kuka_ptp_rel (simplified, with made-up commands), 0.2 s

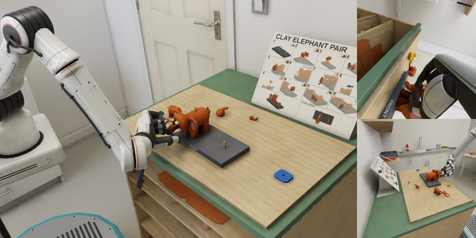R joints 59 41 106 35 103 103, 533 -277 80, 92 14 -36, -14 99 3, 2, tips 25 49 155, 26 80 157, 9 64 89, -15 61 80, -31 59 72. Torso joints 486. Base. Camera 111 -1172 730, 38 77 -52, 86 -50 -11

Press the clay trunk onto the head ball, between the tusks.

PTP_REL {A1 -0.08, A2 0.24, A3 -0.07, A4 0.14, A5 -0.14, A6 -0.07}
GRIP(0.4)
